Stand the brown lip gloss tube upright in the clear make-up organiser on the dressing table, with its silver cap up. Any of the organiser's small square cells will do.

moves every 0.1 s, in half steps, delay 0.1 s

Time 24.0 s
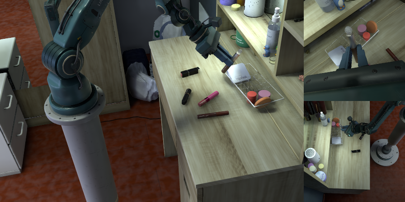C540 R553679507573565478472499404015

R525512488488502459500
R525514491488502459500
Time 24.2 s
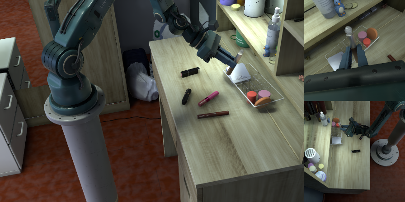C540 R556680506581554475471499404015

R523518492489502460500
R518520492491502464500
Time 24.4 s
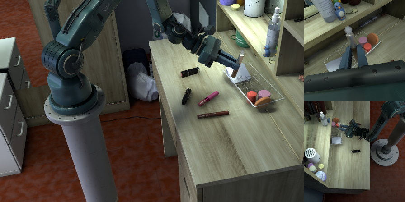C540 R558681505587541473470499405015

R513522495493502472500
R510520497495500482500
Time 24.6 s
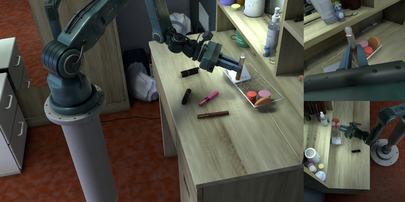C540 R560683504591529471469500405015

R506514499498500492500
hold
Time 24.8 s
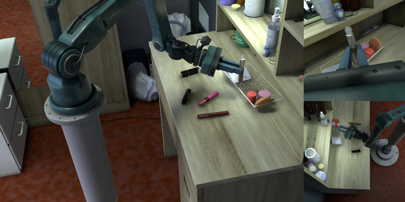C540 R561685504593522470469500405015

hold
hold
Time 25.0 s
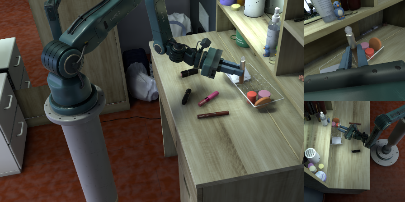C540 R561686504593521470469501405015

R500518500
R500534500498500501500
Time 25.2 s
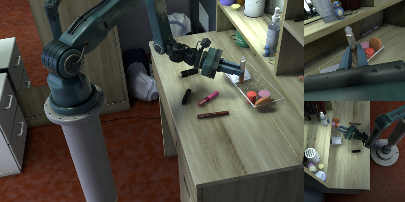C540 R561686504593521470469501405015

R500542500
R500536500
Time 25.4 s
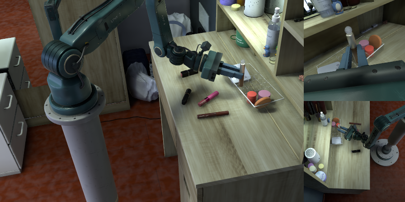C540 R561690504593521470469500405015

R500532500
R500524500
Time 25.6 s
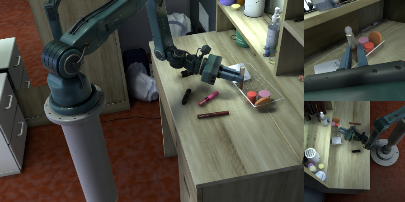C540 R561693504593521470469500405015

R500518500
R500510500
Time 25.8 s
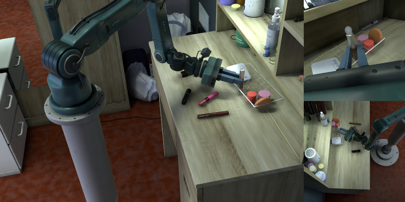C540 R561695504593521470469500405015

hold
hold
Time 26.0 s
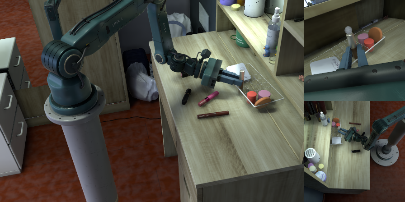C540 R561696504593521470469500405015

hold
R500500500500500500525
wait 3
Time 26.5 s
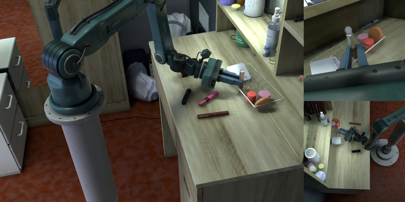C540 R561696504593521470469500405015

hold
hold
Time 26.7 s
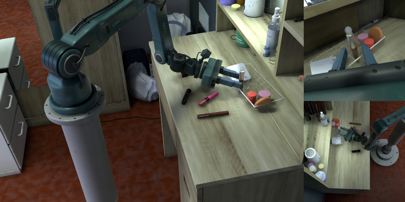C540 R561696504593521470469500405040

R492496502500500500511
R478488506
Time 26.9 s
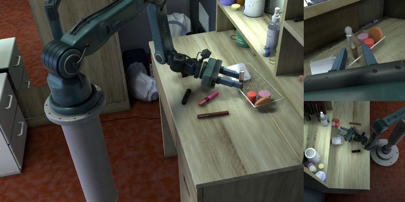C540 R561696504593521470469500405040

R458472515500500500525
R437454522
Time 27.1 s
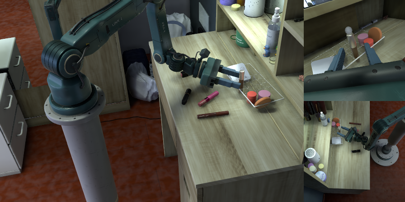C540 R560695504593521470469500405051

R425436526500500500528
R424426525
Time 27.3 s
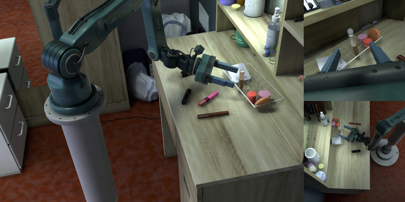C540 R554692506593521470470500405076

R439430518500502500514
R455444514
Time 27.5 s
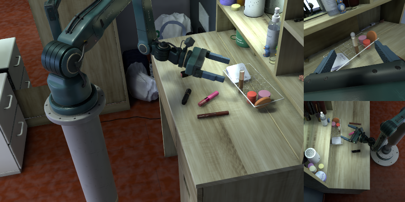C540 R547685509593521470470500405099

R474466508
R488484502
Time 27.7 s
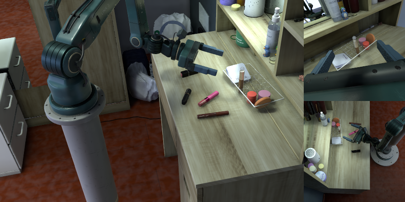C540 R542679510593521470469500405110

hold
hold
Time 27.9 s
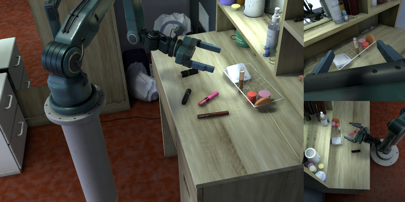C540 R540677511593521470469500405110

hold
hold
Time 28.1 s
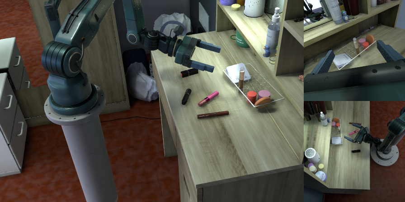C540 R540677511593521470469500405110

hold
hold
